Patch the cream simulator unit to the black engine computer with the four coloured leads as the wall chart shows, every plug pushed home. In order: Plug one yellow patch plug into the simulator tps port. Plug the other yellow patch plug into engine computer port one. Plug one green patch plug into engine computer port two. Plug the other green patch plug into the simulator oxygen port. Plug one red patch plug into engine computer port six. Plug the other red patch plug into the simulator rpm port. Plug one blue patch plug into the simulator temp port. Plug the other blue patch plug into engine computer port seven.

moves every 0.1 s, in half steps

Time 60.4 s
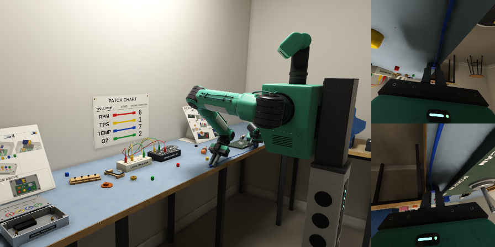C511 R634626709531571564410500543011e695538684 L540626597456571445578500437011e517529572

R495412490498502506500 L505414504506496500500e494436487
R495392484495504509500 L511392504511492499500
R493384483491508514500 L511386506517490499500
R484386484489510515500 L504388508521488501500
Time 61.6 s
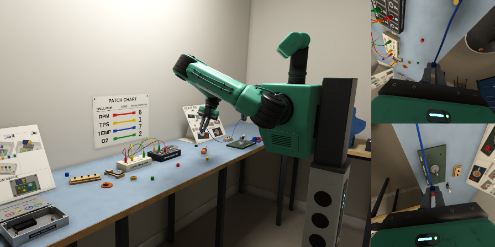C511 R603577696514591539423485562011e687524686 L523577602468589469591521464011e501494541

R399472461485510518500 L428472501525486500500
R399472461485510518500 L426474500525486500500
R399474461485510520500 L426476500523486500500
R397474461487510521500 L425476502523486500500
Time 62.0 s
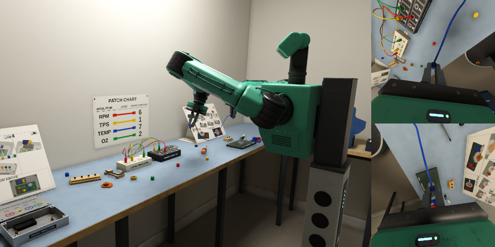C511 R584572689506595530429483568011e671519689 L510573602470593481594525477011e495493527

R397476461487510519500e421486503 L428478501525486502500e480502447
R399478461487510519500e422488501 L426480500525484502500e483504450
R397482461485510520500e423494497 L426482500523484500500e481510451
R397486461485510520500e424500495 L426488500523486500500e481518456
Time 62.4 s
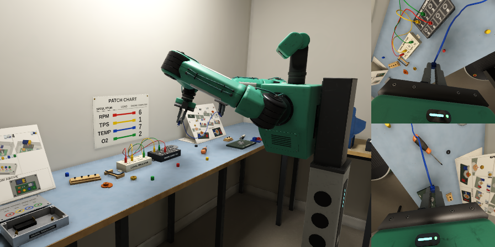C511 R559568681493598519438481576011e655517689 L492568603472596495596528494011e491493516

R397490461487510519500e422504493 L425492502525486500500e483520458
R397494461487510519500e423508491 L425496502525486500500e484522461
R397496461487510521500e424512489 L428498501523486500500
R397500463485510520500e429512486 L428500501523486501500
